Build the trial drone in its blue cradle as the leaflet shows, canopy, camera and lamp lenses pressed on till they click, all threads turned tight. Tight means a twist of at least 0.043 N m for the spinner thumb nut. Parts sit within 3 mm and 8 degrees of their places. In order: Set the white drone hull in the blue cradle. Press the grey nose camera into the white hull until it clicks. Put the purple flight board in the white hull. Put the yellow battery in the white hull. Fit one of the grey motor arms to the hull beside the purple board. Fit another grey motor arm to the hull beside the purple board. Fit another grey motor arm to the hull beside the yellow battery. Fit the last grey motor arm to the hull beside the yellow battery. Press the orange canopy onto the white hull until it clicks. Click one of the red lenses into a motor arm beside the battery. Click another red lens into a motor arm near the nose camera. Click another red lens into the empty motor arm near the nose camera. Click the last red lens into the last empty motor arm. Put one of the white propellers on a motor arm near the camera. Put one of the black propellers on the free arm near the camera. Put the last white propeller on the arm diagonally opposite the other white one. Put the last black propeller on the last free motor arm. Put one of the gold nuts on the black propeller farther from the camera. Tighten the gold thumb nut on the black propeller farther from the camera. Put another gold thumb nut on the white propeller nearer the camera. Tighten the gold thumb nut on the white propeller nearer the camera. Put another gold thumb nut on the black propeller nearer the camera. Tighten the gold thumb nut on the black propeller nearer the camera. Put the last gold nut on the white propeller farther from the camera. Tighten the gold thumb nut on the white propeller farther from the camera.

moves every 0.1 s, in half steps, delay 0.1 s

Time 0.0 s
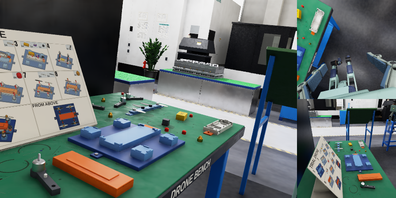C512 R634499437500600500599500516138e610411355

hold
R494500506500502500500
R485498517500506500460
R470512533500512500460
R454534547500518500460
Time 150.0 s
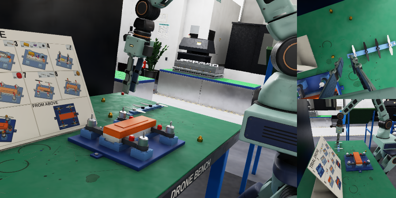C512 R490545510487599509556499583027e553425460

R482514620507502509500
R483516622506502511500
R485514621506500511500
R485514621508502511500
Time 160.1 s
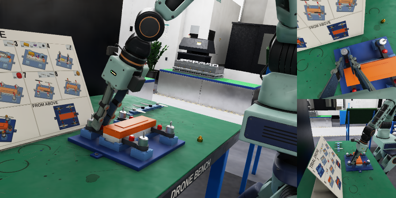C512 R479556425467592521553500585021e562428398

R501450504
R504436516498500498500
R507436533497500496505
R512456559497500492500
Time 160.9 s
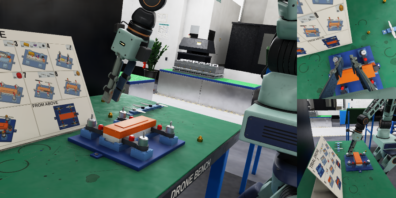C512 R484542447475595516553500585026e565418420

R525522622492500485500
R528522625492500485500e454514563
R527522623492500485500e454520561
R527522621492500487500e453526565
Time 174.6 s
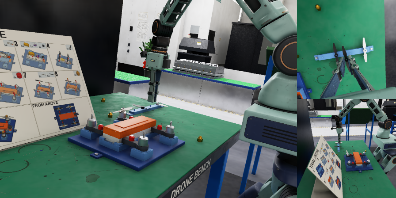C512 R515555525499600501537499593013e548430464

R516478381498446498500
R515480379500446498500
R515480377498444498500
R515480379498442498500
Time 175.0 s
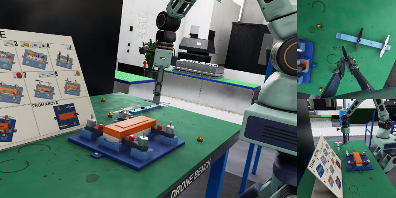C512 R519551498499600501496499600013e561419452

R513480379498444498500
R515480377498444498500
R515480377498444498500
R515480377498444498500
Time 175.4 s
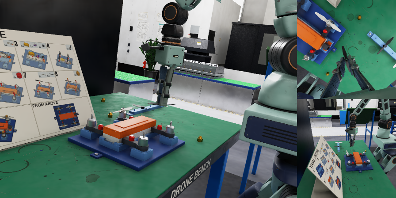C512 R522547471500600501454499589013e574412443

R514480381498444498500
R514482383498446500500
R514486397498454500500
R512494413498460498500
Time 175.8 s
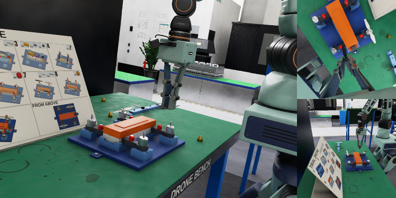C512 R525543446499600501423499563013e585409439

R508506438498472498500
R505514461498482498500
R501520480
R499520494498498500500
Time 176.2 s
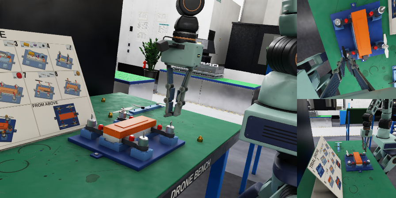C512 R526545436500600500414500551013e583409437

R500512500
hold
hold
hold
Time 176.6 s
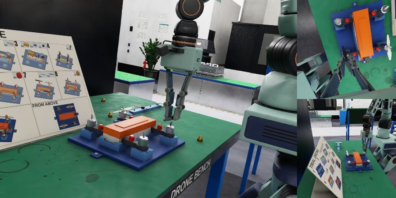C512 R526547436500600500414500551013e582410437

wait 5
R500502500
R498508502500500502500
R498512502
R500512500
R502510500
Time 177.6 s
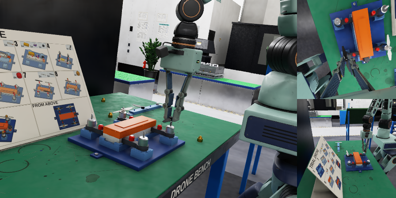C512 R526549436499600500414499551013e580410437

R502510500
R500510500
R500510500
R500510500
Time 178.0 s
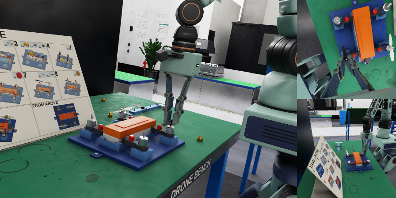C512 R526551436499600500414499551013e578411436

R500510500
R500508500
hold
R500500500
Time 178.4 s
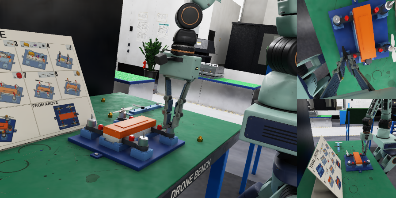C512 R526552436499600500414499551013e577411436

hold
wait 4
R500500500500500500510
R500500500500500500508
hold
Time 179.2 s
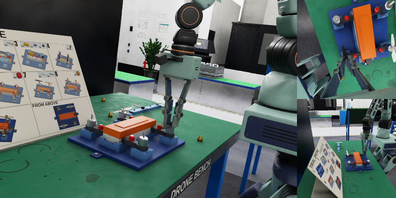C512 R526552436499600500414499551019e577411436

hold
R500496500
R500482500
R499468504
